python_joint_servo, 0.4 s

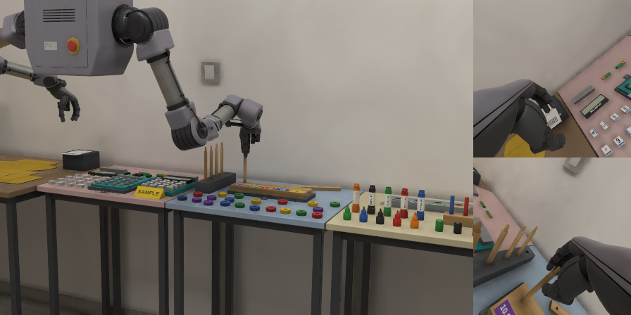R joints 9 16 100 39 -62 -27, 556 -290 152, 21 11 -97, 86 46 24, 24, tips 15 27 124, 22 67 126, 5 65 125, -12 41 60, -27 38 54. L joints -25 76 120 40 -45 43, 439 462 243, 0 0 -100, -100 0 0, 48, tips 15 -15 124, 23 -78 125, 5 -78 125, -11 -40 66, -27 -38 59. Torso joints 531. Base. Camera -1507 -1339 526, 87 46 -17, 47 -88 1
right.servo_j([0.150, 0.288, 1.738, 0.682, -1.077, -0.479])
right.gripper.move(0.024)
right.move_thumb(0.015, 0.027, 0.124)
right.move_index(0.022, 0.067, 0.126)
right.move_middle(0.005, 0.065, 0.125)
right.move_ring(-0.012, 0.041, 0.060)
right.move_little(-0.027, 0.038, 0.054)
left.servo_j([-0.442, 1.327, 2.095, 0.700, -0.779, 0.757])
left.gripper.move(0.048)
left.move_thumb(0.015, -0.015, 0.124)
left.move_index(0.023, -0.078, 0.125)
left.move_middle(0.005, -0.078, 0.125)
left.move_ring(-0.011, -0.040, 0.066)
left.move_little(-0.027, -0.038, 0.059)
torso.move(0.531)
base.move(0.000, 0.000, 0.000)

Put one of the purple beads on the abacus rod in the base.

right.servo_j([0.178, 0.322, 1.847, 0.679, -1.185, -0.384])
right.gripper.move(0.030)
right.move_thumb(0.015, 0.024, 0.124)
right.move_index(0.023, 0.069, 0.125)
right.move_middle(0.005, 0.070, 0.125)
right.move_ring(-0.011, 0.040, 0.066)
right.move_little(-0.027, 0.038, 0.059)
left.servo_j([-0.443, 1.328, 2.095, 0.699, -0.779, 0.758])
